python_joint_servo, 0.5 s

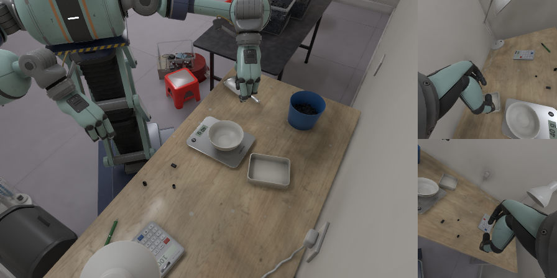R joints 86 21 -73 106 -115 79 -137, 517 54 285, 0 0 -100, 76 65 0, 14, tips 17 26 106, 17 68 108, 6 43 74, -10 40 66. L joints 17 75 10 113 80 -83 17, 474 444 301, -1 -7 -100, -99 11 0, 14, tips 17 -26 107, 17 -68 107, 6 -43 74, -10 -40 66. Torso joints 421. Camera 1041 231 866, -60 13 -79, 22 97 -1
right.servo_j([1.505, 0.365, -1.273, 1.849, -2.007, 1.373, -2.388])
right.gripper.move(0.014)
right.move_thumb(0.017, 0.026, 0.106)
right.move_index(0.017, 0.068, 0.108)
right.move_middle(0.006, 0.043, 0.074)
right.move_ring(-0.010, 0.040, 0.066)
left.servo_j([0.299, 1.313, 0.173, 1.972, 1.390, -1.450, 0.288])
left.gripper.move(0.014)
left.move_thumb(0.017, -0.026, 0.107)
left.move_index(0.017, -0.068, 0.107)
left.move_middle(0.006, -0.043, 0.074)
left.move_ring(-0.010, -0.040, 0.066)
torso.move(0.421)

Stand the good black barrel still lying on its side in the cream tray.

right.servo_j([1.503, 0.364, -1.275, 1.848, -2.010, 1.371, -2.388])
right.move_thumb(0.017, 0.027, 0.106)
left.servo_j([0.551, 1.332, -0.345, 1.980, 1.341, -1.173, 0.317])
left.move_middle(0.006, -0.044, 0.075)
torso.move(0.422)
